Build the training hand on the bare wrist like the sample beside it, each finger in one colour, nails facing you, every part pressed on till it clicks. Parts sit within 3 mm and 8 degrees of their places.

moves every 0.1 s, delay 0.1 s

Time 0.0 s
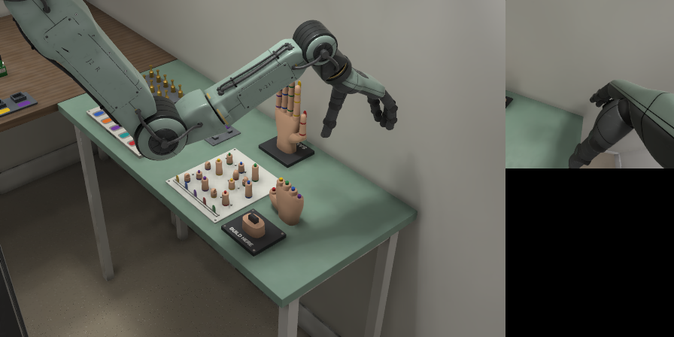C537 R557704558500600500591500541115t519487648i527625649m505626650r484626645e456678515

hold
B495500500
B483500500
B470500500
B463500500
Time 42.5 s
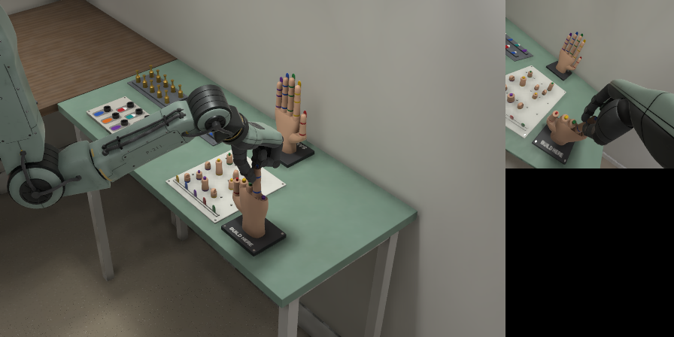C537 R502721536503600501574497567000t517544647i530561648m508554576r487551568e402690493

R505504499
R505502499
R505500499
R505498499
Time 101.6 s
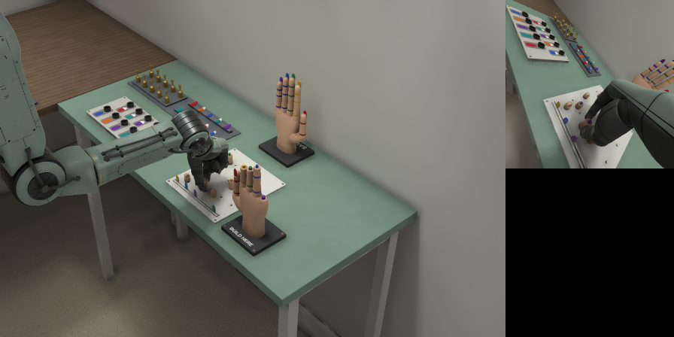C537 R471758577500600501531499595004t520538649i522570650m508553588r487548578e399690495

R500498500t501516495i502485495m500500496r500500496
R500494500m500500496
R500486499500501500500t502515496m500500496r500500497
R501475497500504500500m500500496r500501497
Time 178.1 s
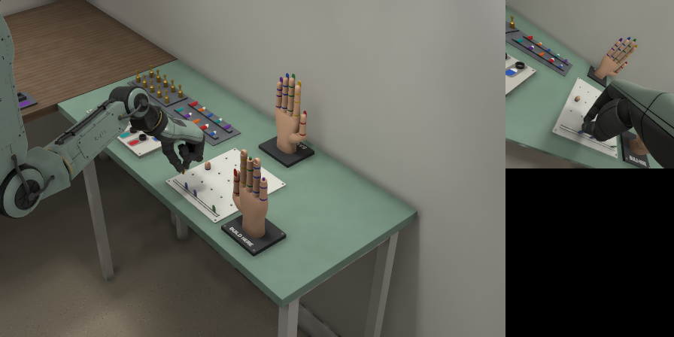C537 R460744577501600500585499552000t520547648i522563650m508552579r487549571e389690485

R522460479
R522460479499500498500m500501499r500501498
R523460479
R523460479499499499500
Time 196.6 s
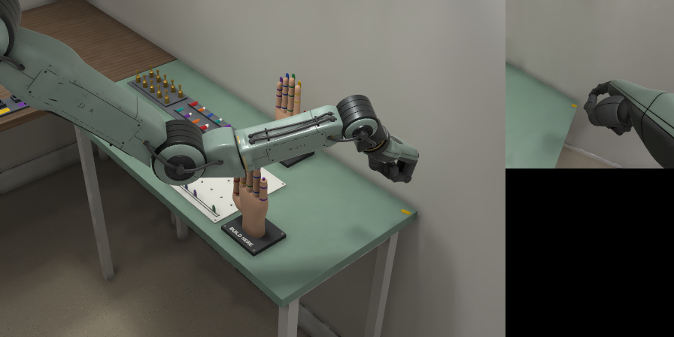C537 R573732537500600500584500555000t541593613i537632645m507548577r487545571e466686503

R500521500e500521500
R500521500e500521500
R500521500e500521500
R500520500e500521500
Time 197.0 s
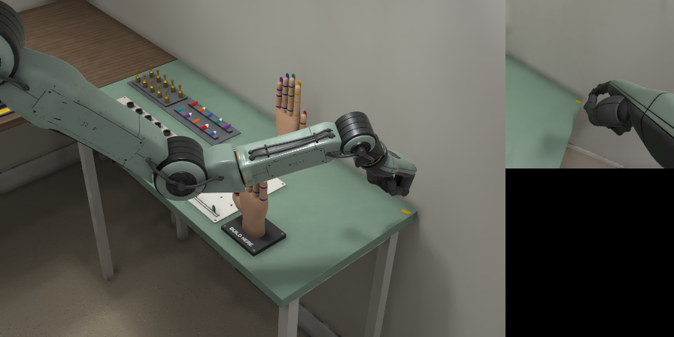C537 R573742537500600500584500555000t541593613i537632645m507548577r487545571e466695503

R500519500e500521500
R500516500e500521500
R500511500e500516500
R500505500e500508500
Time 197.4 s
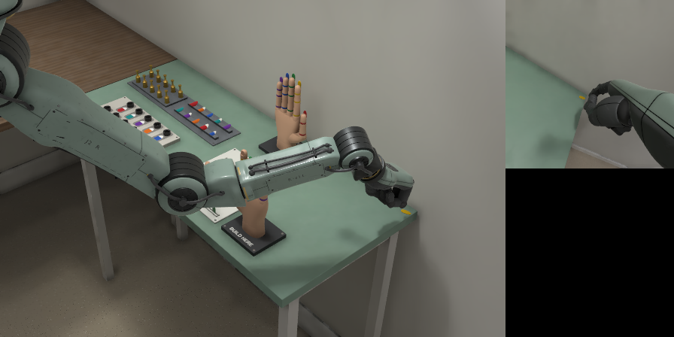C537 R573748537500600500584500555000t541593613i537632645m507548577r487545571e466702503

hold
hold
hold
hold
R504506504
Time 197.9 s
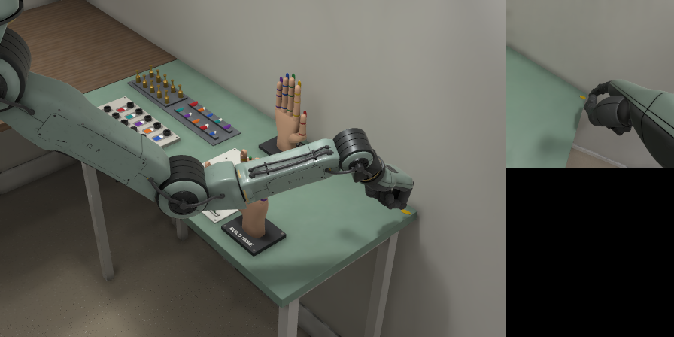C537 R573749537500600500584500555000t541593613i537632645m507548577r487545571e466704503

R509511508
R512514510
R513516511
R511516510
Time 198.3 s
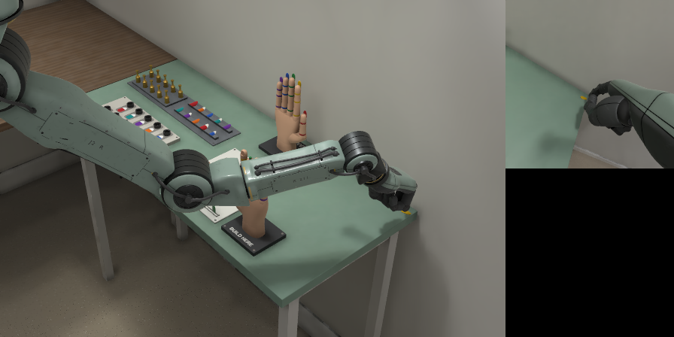C537 R577754540499600500584500555000t541593613i537632645m507548577r487545571e471699505

R508515507500500499500
R504514503
R502512501
R500507501
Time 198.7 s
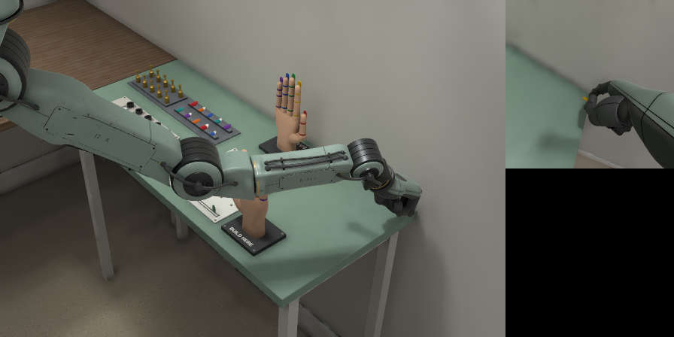C537 R580759543500600500584500555000t541593613i537632645m507548577r487545571e473695506

hold
R500500500
hold
hold
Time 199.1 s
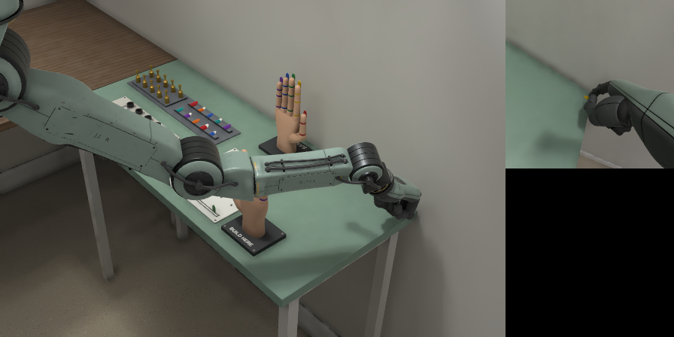C537 R580761543500600500584500555000t541593613i537632645m507548577r487545571e473695506

hold
R501502501
R503504503
R503504502
R501503501
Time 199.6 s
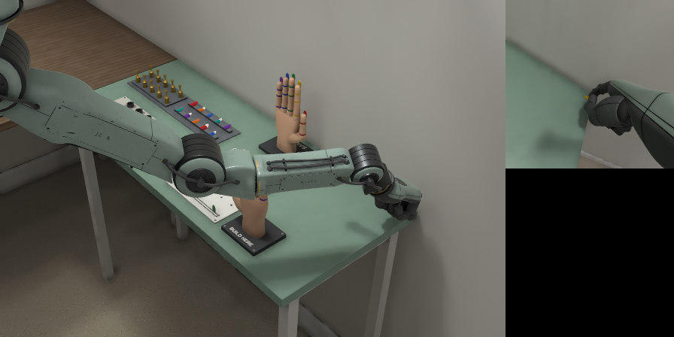C537 R581763544500600500584500555000t541593613i537632645m507548577r487545571e475693507

R500503500
R500503500
hold
R500502500
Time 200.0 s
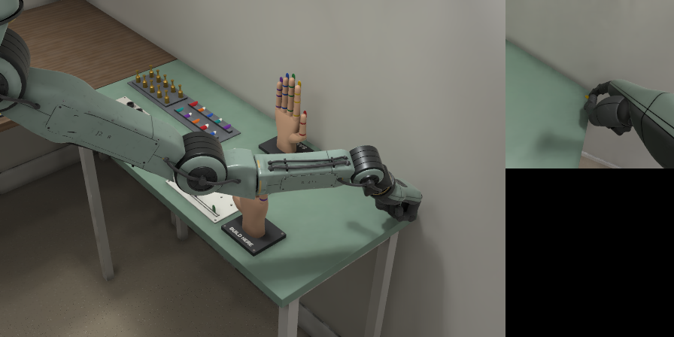C537 R581764544500600500584500555000t541593613i537632645m507548577r487545571e475693507

hold
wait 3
R500501500
Ri500499500
R499501500
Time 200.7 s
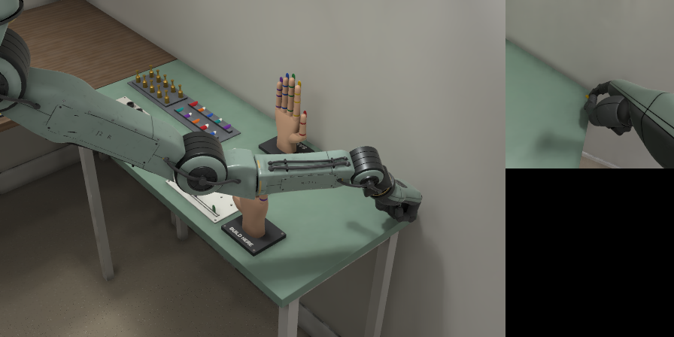C537 R581764544500600500584500555000t541593613i537632645m507548577r487545571e475693507

hold
R500501500
hold
hold
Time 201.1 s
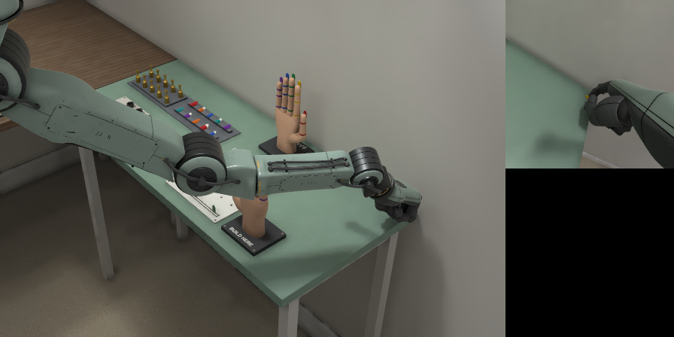C537 R581764544500600500584499555000t541593613i537632645m507548577r487545571e475693507

Ri499499501
R500502500
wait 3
R499502500
R497501500
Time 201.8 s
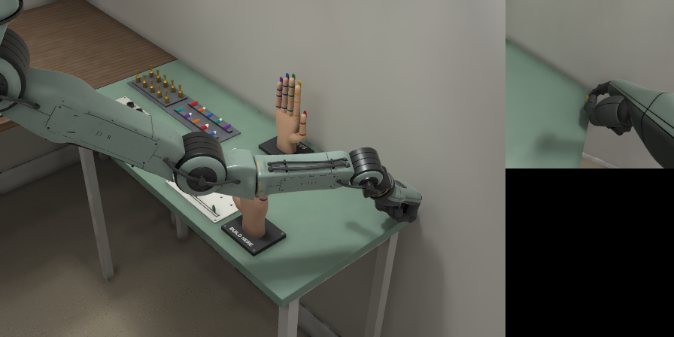C537 R581764544501600501584499555000t541593613i537632645m507548577r487545571e475693507

R496501501
R496502502i500499500
R496502502i501499500
R497501501
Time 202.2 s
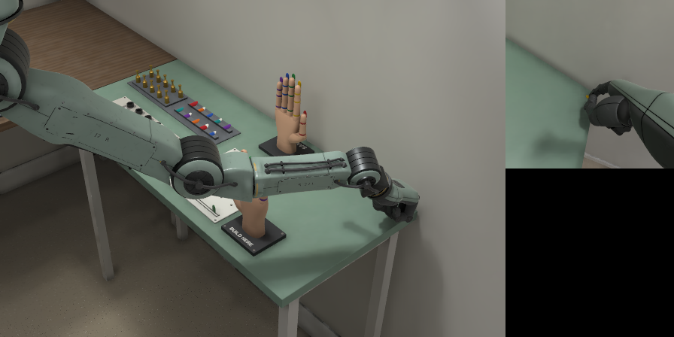C537 R580764544501600501584499555000t541593613i537632645m507548577r487545571e473696507

R498501501
hold
hold
hold
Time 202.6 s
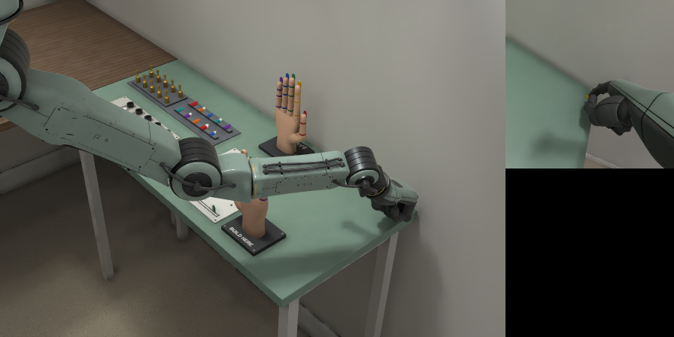C537 R579764544501600501584499555000t541593613i537632645m507548577r487545571e473696507

hold
R496501499499497501500
R493501498499495500500i500498501
R492501497499495500500
R492501496500495501500
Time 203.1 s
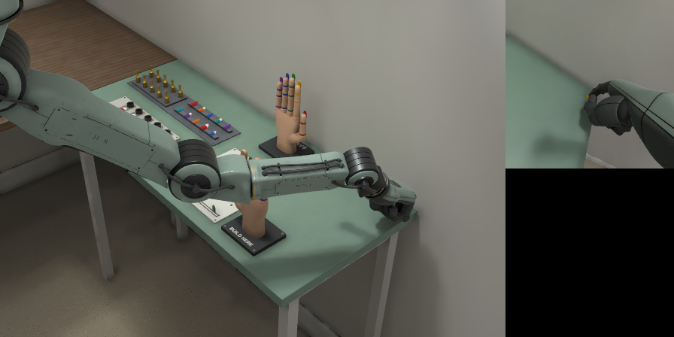C537 R577764544501600500581499558000t541593613i537633645m507548577r487545571e471699506

R492502496500495501500
R493502496499495501500
R492502496499494501500
R492502496500494501500
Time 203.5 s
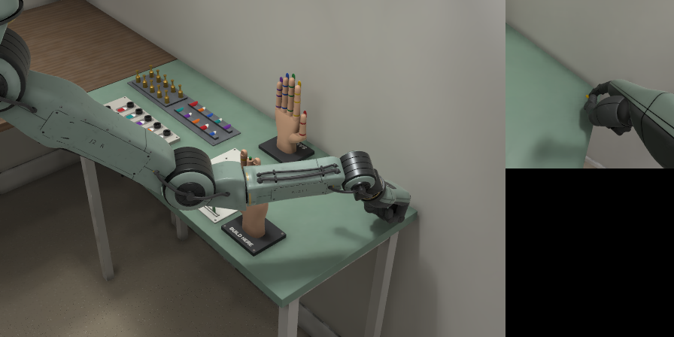C537 R575764542501600500577499564000t541593613i537632645m507548577r487545571e469700505

R491502495500495501500i499497501
R491502495499496501500
R491501494499496501500
R491502494499496501500
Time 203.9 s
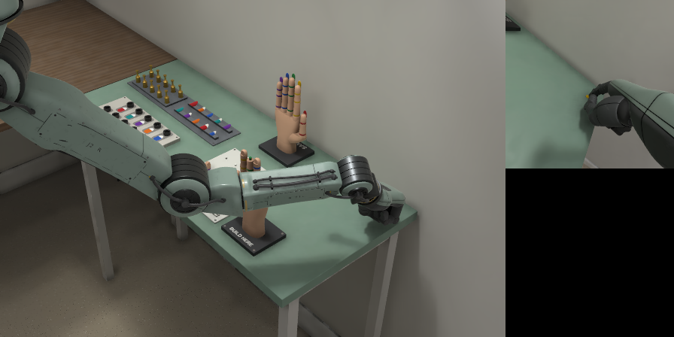C537 R571764540501600501572499569000t541593613i537632645m507548577r487545571e467703503

R491502494499496501500
R491502494499496501500
R491502494499496501500i501497501
R492502494499496501500
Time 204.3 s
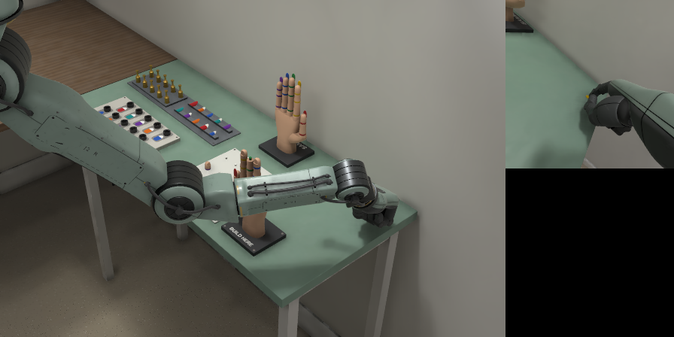C537 R567764538501600501567499574000t541593613i536632645m507548577r487545571e464707500

R495502496
Ri500498501
hold
hold
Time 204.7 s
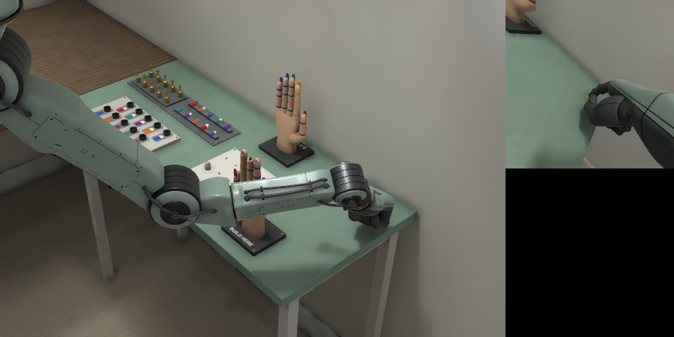C537 R565764536501600501565499576000t541593613i537631645m507548577r487545571e463707500

hold
R495502496499499500500
R490502493499497500500
R488502491499497501500
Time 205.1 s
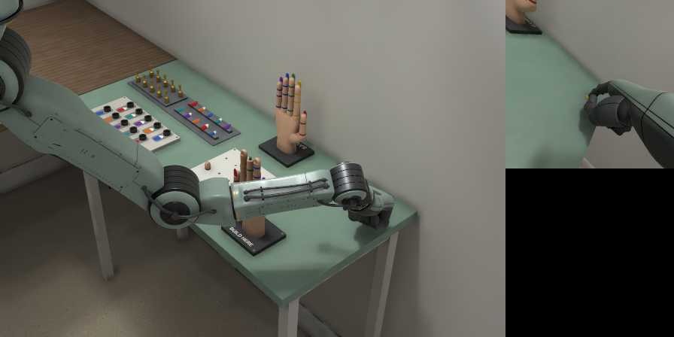C537 R564764535501600501565499576000t541593613i537632645m507548577r487545571e461709499

R488502491499497501500
R488502491499497501500
R488502491499497501500i499498501
R488502491499497501500
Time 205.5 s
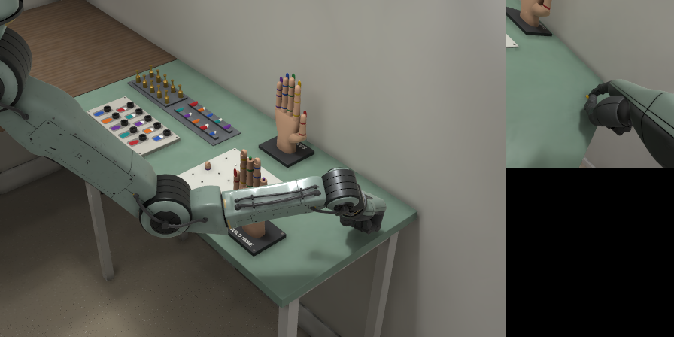C537 R558764532501600501561499579000t541593613i537632645m507548577r487545571e457713497

R488502492499497501500
R488502492499497501500i500497501
R487502492499497501500
R487502492
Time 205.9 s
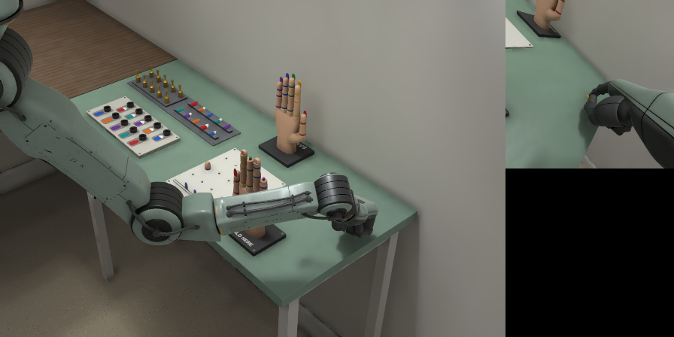C537 R553764528501600501558499582000t541593613i536633645m507548577r487545571e453716495

R487502493i501497501
R487502493
R487502493499499501500i500496501
R487501493
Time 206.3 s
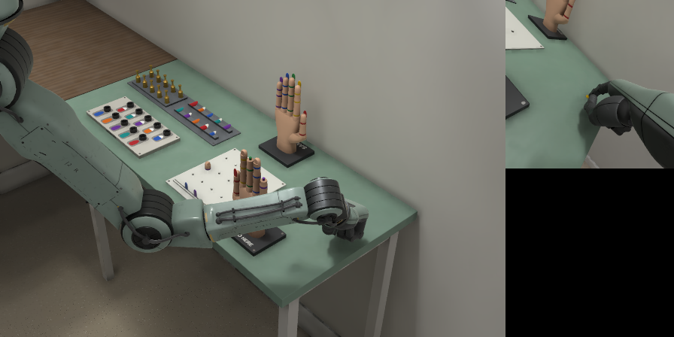C537 R548764525501600501557499582000t541593613i537632645m507548577r487545571e449719493

R487502493
R487502494
R488501494499499501500i500498501
R493501496
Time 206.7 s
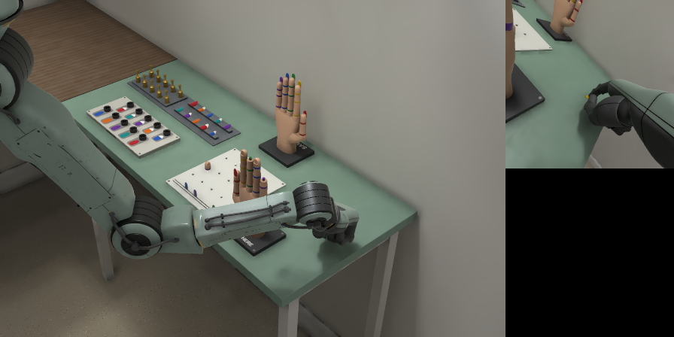C537 R542764523501600501556499583000t541593613i537631645m507548577r487545571e444722492

R498500499
R500498500i500499500
R500494500
R500485501499500500500
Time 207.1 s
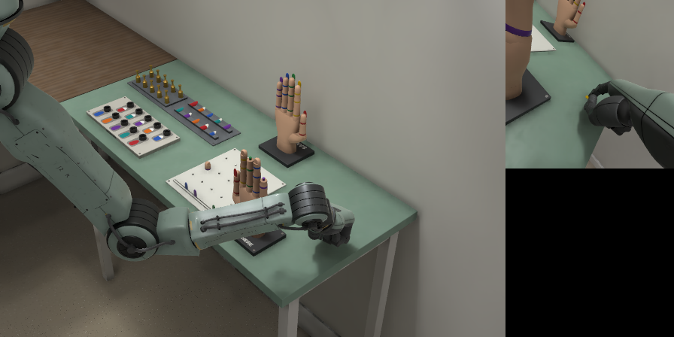C537 R541764522500600501556499583000t541593613i537630646m507548577r487545571e444722492

R501476503499499500500i500501500
R504473511499494500500i500502500
R507476520500488500500
R510484529500484501500
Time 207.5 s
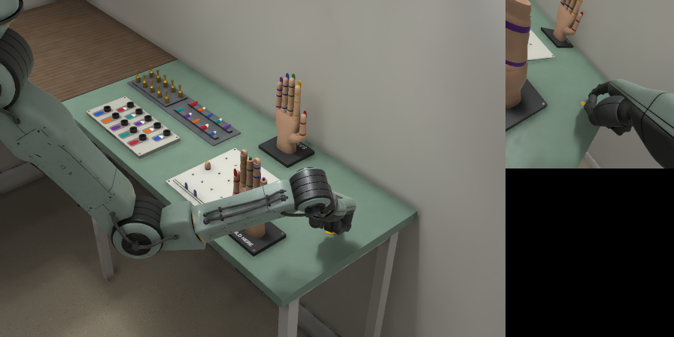C537 R541755524501600500552500585000t541593614i537631645m507548577r487545571e447720493

R512490535500481501500
R511493531500482500500
R508495524501486500500
R503498513501493500500
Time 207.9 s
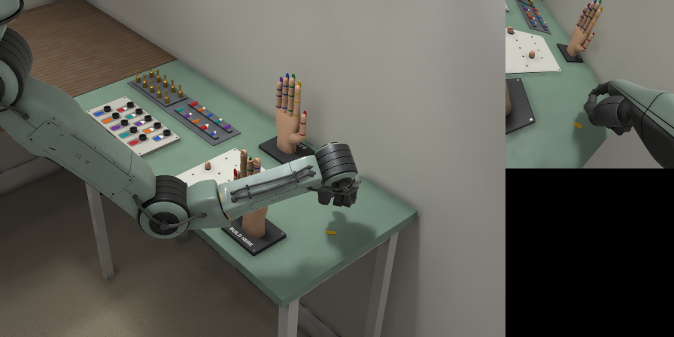C537 R546750537500600499528501596000t541593613i537632645m507548577r487545571e459711498

R501499504
hold
hold
hold
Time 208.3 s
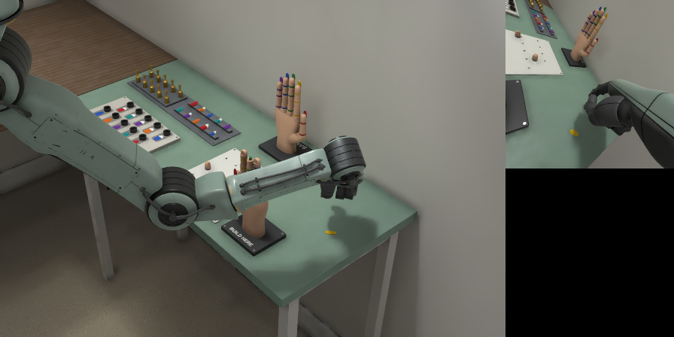C537 R547749541500600500522500598000t541593613i537632645m507548577r487545571e462709500

hold
Rt499493509i497499500m500500501
Rt496467528i492497502m501501504r500501501
Rt489433537i489495503m501502508r500501504
Rt485417526i490494503m501501508r500501505
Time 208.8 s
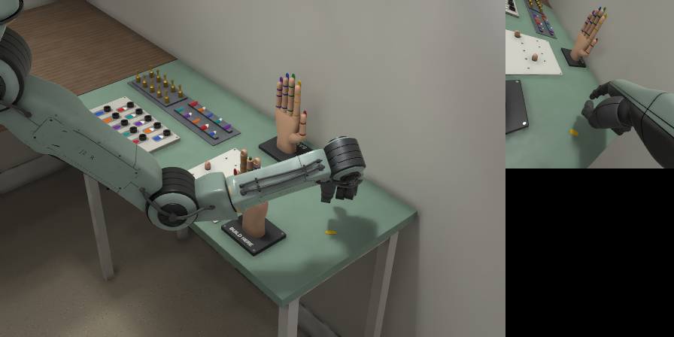C537 R547749541500600500522500597009t537561642i529630647m508549581r487546573e462709500

Rt483429506i491495501m500503508r500501505
Rt488456495r500502505
hold
Rm500501501
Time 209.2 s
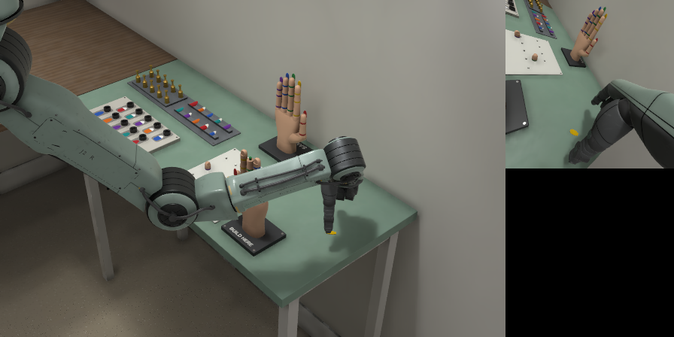C537 R547749541500600500522500597078t520489648i520620650m508552589r487548579e462709500

Rt499498500
hold
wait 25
R499508498500498500500t500508501i499498500
R498515496500496500500t500511501i499495500
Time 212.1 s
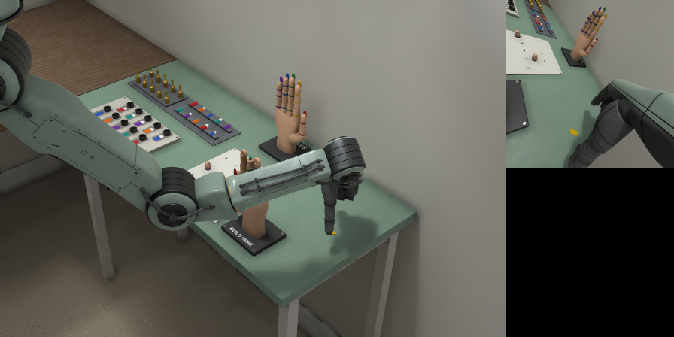C537 R547749541500600500522500597080t519487647i520620650m508552589r487548580e462709500

R497517495500495500500t500513501i500493500
R497515496500496500500t500511500i500496498
R498509498500497499500t500511500
Rt500510499i500497499
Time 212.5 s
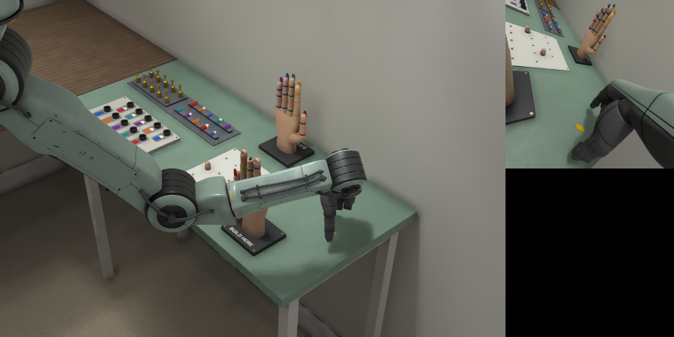C537 R546756539500600500516500599058t520503649i520609651m508552589r487548580e461709499

R500500500500500500500t500510494i500494500
Rt501511486i500490496
Rt502510483i500489490
Ri501490485
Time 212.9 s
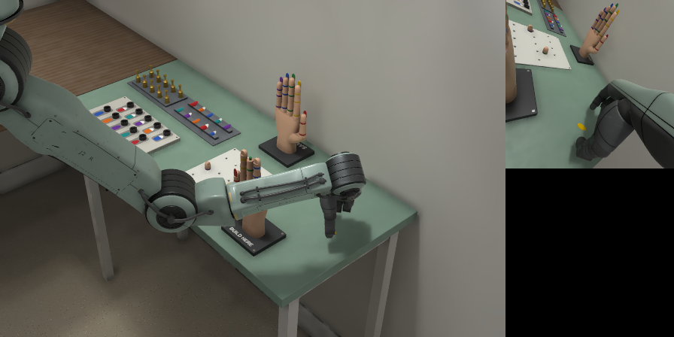C537 R546757539500600500515500599038t521518639i520599648m508552589r487548580e461709499

Rt501505493i502492485
Rt500507497i502492491
Rt500510498i501491496
Ri501490499
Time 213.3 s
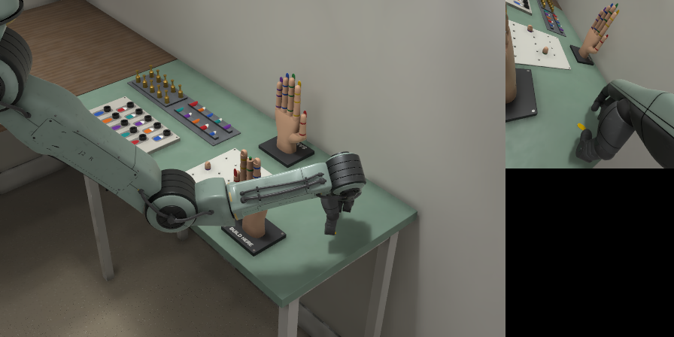C537 R546757539500600500515500599024t522526629i522587631m508552589r487548580e461709499

Ri501495500
Rt501500500i501495500
hold
Rt500501500
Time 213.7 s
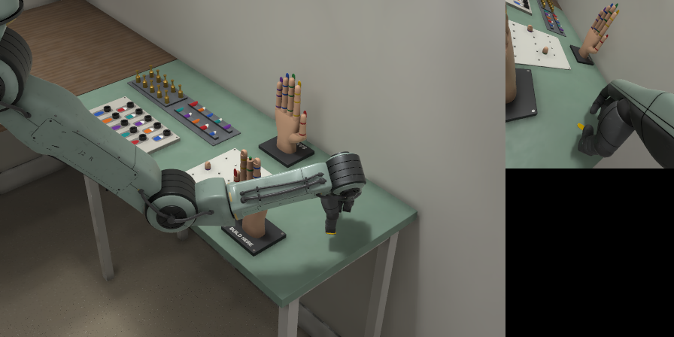C537 R546757539500600500515500599014t522532628i523579631m508552589r487548580e461709499

Rt500503500
Rt500499500i500499500
R500504501t500501499i500497499m500500498r500501498
R501511501t500502500i499500500m500500501r500501500
R501517501t500502500i500499500m500500499r500500499
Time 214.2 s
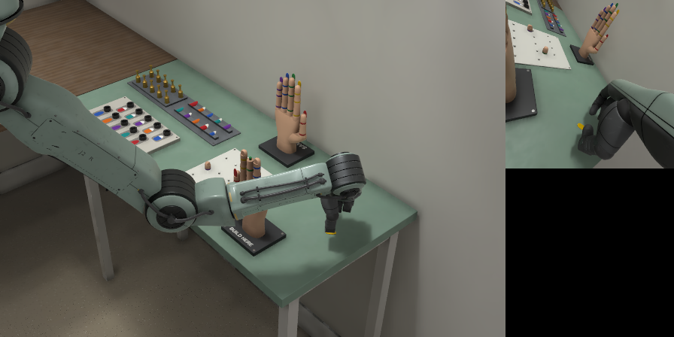C537 R546757539500600500515500599013t523533628i524577630m508552589r487548579e461709499

R501519500i500501501m500500501r500500501
R501516500t500501500
R500512500i500501500r500500501
R500508501
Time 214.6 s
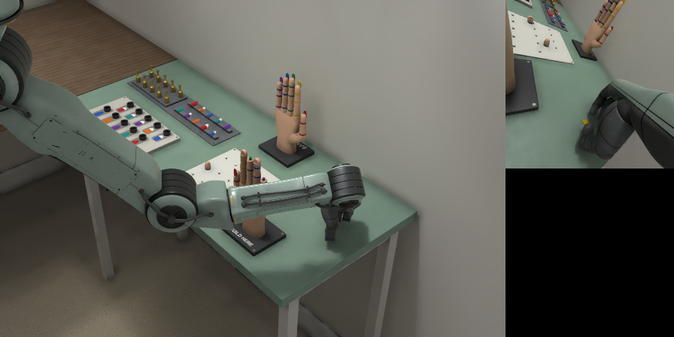C537 R546765539500600500515500599010t523535628i524577631m508552589r487549579e462709499

R500505501
R500503500
hold
hold
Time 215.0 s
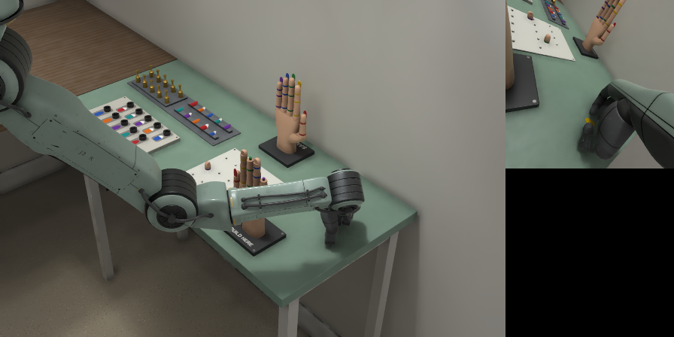C537 R546768539500600500515500599010t523535628i524577630m508552589r487549580e461709499

hold
R500501500t500503500i500496500
Rt499504500i500495500
hold
Rt500502500i501495500
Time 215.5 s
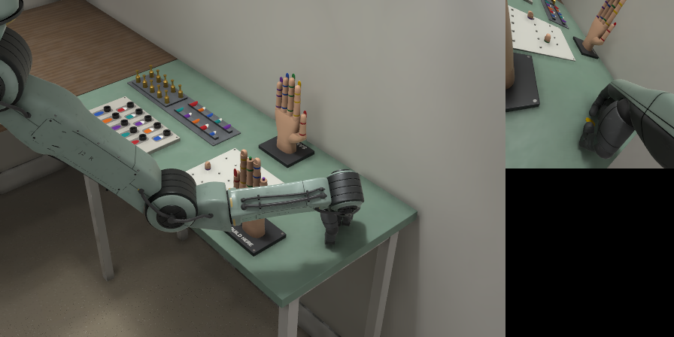C537 R546768539500600500515500599004t522539628i524573630m508552589r487549580e461709499

Ri500495500
Rt500501500i500496500
R500500500t500503500i500496500
Rt500504500i500496500
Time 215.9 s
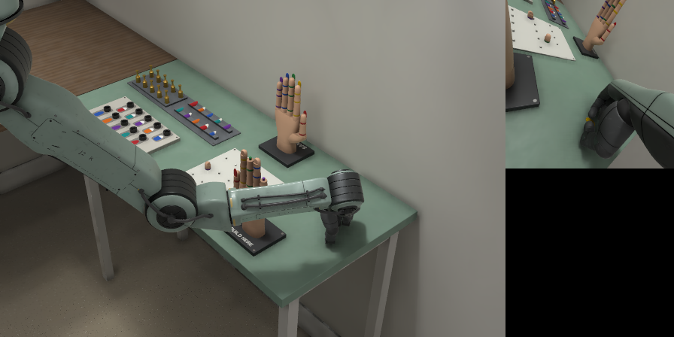C537 R546768539500600500515500599001t522540628i524569630m508552589r487549580e461709499

Rt500504500i500496500
Rt500500499i500499500
Rt501502498i501498498m500500498r500500498
Rt501503498i501497498m500500496r500500496
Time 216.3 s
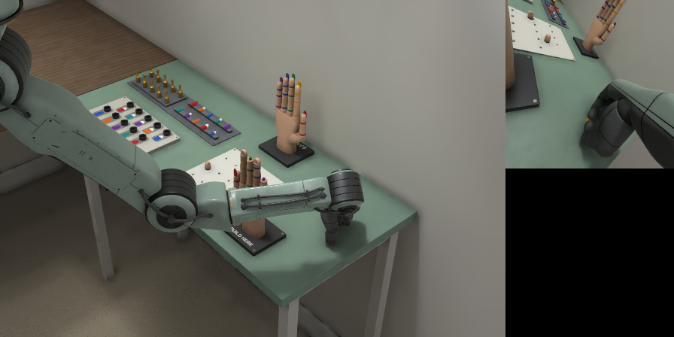C537 R546768539500600500515500599000t522541628i525567630m508552589r487549579e462709499

Rt501504499
Rm500500496r500500496
Rm500500496r500500497
Rm500500496r500500497
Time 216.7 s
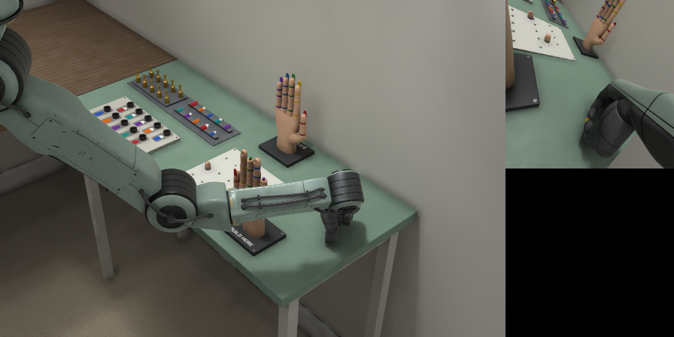C537 R546768539500600500515500599000t522542629i525567630m508552584r487549575e461709499

Rm500500496r500501497
R500498500
R500494500m500501497r500501497
R500491500
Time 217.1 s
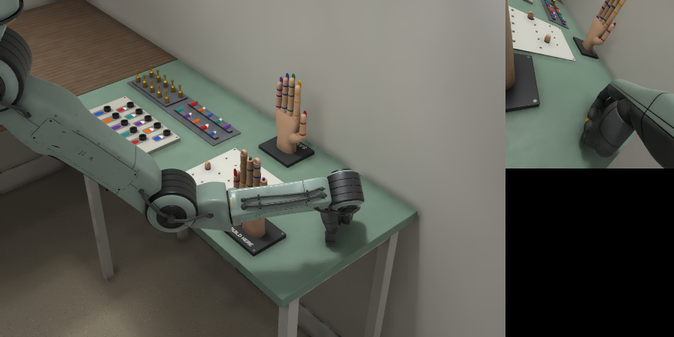C537 R546767539500600500515500599000t522542629i525567630m508553579r487550571e461709499

R500491500
R500491500
R500491500
R500491500
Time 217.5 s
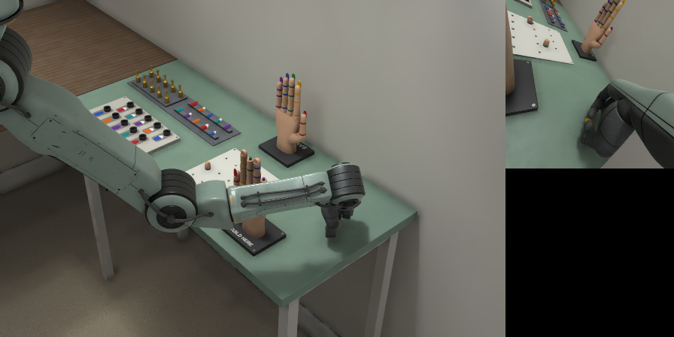C537 R546763539500600500515500599000t522542629i525567630m508553578r487550569e461709499

R500491500
R500493500
hold
hold
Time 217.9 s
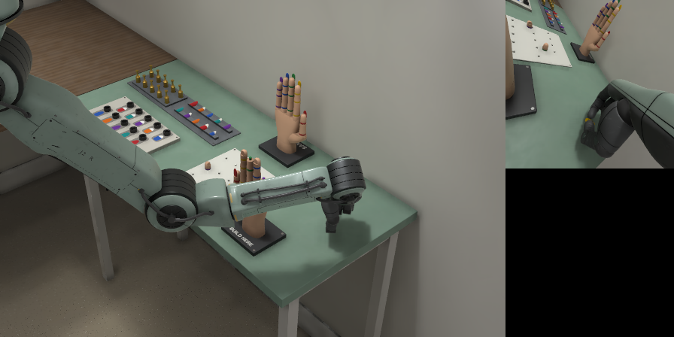C537 R546760539500600500515500599000t522542629i525567630m508553578r487550569e462709499

hold
R500497500
R500490500e500491500
R500482500e500482500
R500476500e501477501
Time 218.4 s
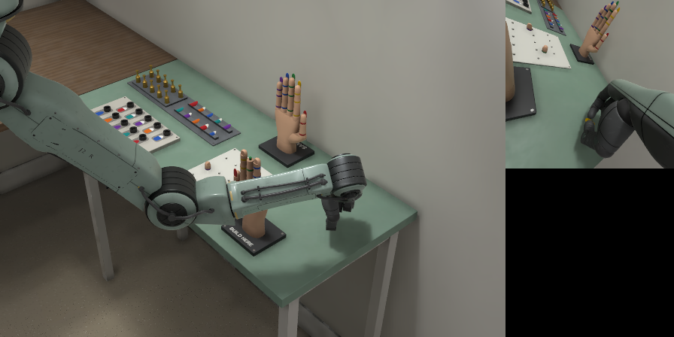C537 R546755539500600500515500599000t522542629i525567630m508553578r487550569e462705499

R500475500e501478501
R500477500e501479501
R500480500e500480500
R500483500e500480500
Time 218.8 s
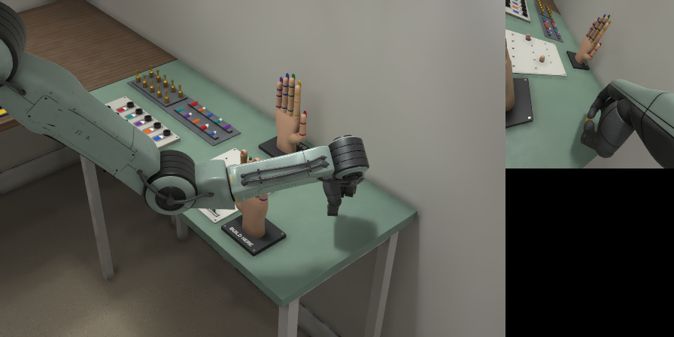C537 R546745539500600500515500599000t522542629i525567630m508553578r487550569e462696499

R500489500e500482500
hold
hold
hold
